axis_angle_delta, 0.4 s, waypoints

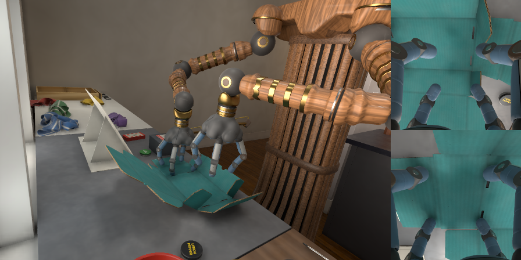R 579 -162 881, 0 1 -100, 71 70 1, 120, tips 0 -70 179, 70 0 179, 0 70 179, -69 0 179. L 582 80 997, -1 -8 -100, -70 72 -5, 89, tips 0 56 179, 54 0 179, 0 -53 179, -53 0 179. Base. Camera 1061 598 1323, -57 -77 -29, -82 56 11

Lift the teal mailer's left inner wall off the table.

right position: 0.0 -0.3 -0.5; rotation: -0.87 0.47 -0.14 0.2; gripper: 12.0; index: -0.2 -0.2 0.1; middle: 0.0 0.0 0.0; ring: -0.6 -0.2 0.1
left position: -0.2 -3.8 -9.7; rotation: 0.99 -0.11 -0.06 4.5; gripper: 11.9; thumb: 0.0 1.4 0.0; index: 1.6 0.0 0.0; middle: 0.0 -1.6 0.0; ring: -1.6 0.0 0.0
base: 0.0 0.0 0.0
